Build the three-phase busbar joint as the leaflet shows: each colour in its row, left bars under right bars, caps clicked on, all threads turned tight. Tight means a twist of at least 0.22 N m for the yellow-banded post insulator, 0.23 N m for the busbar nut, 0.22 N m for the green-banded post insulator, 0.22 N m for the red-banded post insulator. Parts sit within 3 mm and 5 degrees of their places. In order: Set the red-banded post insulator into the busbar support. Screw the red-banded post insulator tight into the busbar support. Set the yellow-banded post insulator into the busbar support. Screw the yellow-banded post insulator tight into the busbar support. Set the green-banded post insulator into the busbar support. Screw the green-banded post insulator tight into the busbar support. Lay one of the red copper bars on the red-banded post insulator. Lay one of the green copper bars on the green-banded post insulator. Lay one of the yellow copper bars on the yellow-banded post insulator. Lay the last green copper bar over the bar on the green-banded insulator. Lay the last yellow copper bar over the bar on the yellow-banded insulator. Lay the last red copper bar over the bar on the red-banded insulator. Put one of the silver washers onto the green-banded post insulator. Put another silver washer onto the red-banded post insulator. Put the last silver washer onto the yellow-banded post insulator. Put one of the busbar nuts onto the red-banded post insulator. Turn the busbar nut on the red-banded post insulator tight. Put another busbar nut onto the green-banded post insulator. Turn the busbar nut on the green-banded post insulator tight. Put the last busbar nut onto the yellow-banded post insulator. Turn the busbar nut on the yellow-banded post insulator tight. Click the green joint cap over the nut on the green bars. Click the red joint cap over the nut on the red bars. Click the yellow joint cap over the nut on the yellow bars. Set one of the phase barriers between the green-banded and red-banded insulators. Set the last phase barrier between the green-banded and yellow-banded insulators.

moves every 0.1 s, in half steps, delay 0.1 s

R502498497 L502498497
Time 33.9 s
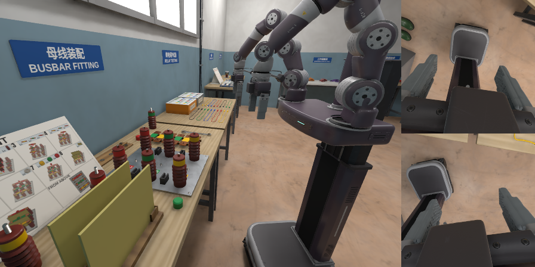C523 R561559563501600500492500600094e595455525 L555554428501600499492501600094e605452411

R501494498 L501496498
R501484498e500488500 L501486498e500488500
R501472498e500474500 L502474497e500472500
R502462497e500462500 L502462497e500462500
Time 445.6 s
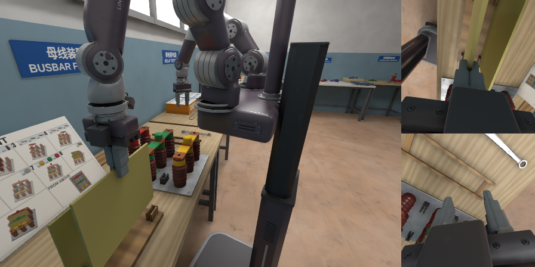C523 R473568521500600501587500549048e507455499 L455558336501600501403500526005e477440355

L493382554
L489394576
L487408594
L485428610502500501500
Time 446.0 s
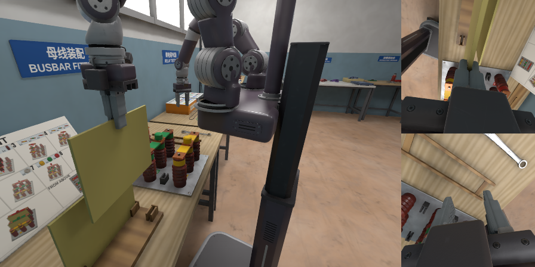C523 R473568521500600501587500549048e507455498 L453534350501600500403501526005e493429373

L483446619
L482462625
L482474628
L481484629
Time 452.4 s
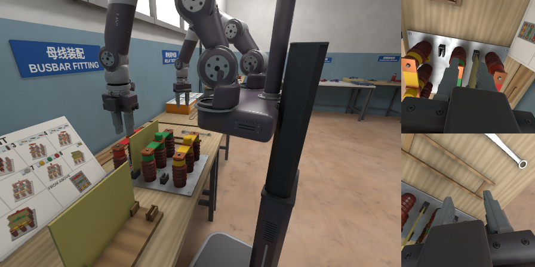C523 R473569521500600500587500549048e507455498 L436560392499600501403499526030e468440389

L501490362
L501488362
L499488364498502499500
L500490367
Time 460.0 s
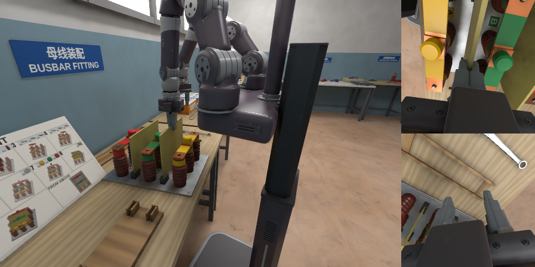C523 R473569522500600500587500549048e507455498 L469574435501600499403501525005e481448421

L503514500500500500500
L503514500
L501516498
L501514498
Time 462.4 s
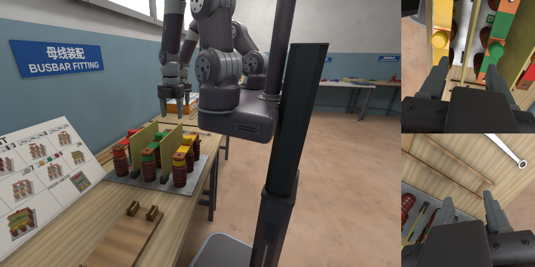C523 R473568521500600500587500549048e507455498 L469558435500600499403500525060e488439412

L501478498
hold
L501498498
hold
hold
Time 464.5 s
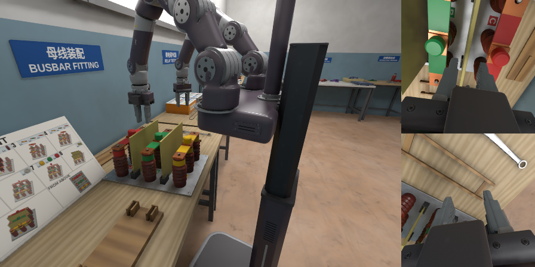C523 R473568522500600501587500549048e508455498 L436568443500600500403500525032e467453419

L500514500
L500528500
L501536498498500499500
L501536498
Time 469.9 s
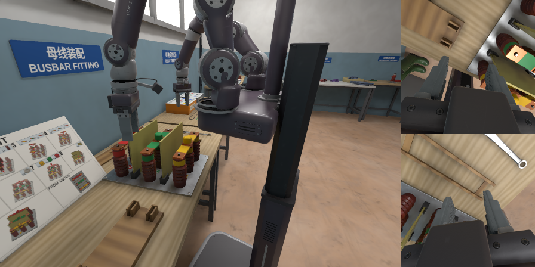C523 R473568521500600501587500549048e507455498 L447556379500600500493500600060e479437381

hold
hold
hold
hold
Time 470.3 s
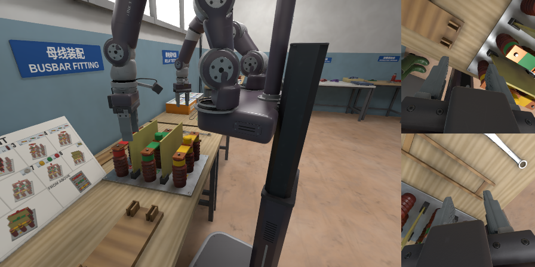C523 R473568521500600501587500549048e507455498 L447556379500600500493500600060e479437381

hold
hold
hold
hold
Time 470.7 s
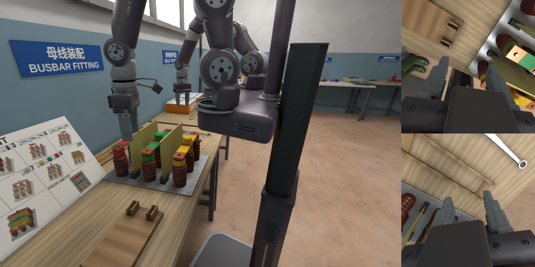C523 R473568521500600501587500549048e507455498 L447556379500600500493500600060e479437381

done
